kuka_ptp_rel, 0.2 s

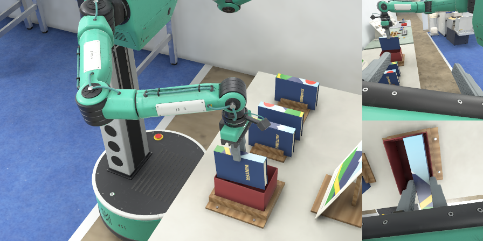R joints 83 58 -77 84 84 -92 -157, 661 -438 220, 8 1 -100, 3 -100 0, 26. L joints 18 37 4 120 -54 82 -62, 441 204 339, -10 -99 -7, -96 11 -26, 110. Torso joints 702. Base. Camera 1125 -1441 1338, -40 63 -67, 87 48 -8

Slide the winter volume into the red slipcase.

R: PTP_REL {A1 -0.78, A2 -0.94, A3 -0.42, A4 -1.29, A5 -0.28, A6 -0.04, A7 -0.37}
R: GRIP(0.3)
L: PTP_REL {A1 0.06, A2 -0.02, A3 -0.06, A4 -0.14, A5 -0.01, A6 0.04, A7 -0.05}
